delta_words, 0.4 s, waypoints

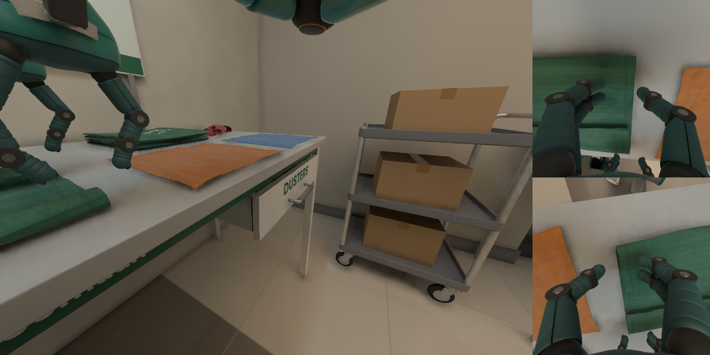R -191 46 181, -5 100 -7, -56 -9 -82, 45, tips 0 -32 145, 12 30 147, -12 30 147. L -367 43 266, -5 100 -7, 56 8 82, 44, tips 0 31 146, 12 -30 147, -12 -30 147. Base. Head -34 20. Camera 900, 0 34 94, 100 0 0

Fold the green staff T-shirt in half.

R left 8 down 4 near 5 ccw 3 tipleft 1 close 1t500500500i500500500m500499500 L down 6 away 10 ccw 3 open 1t500500500i500501500m500500500 E500500
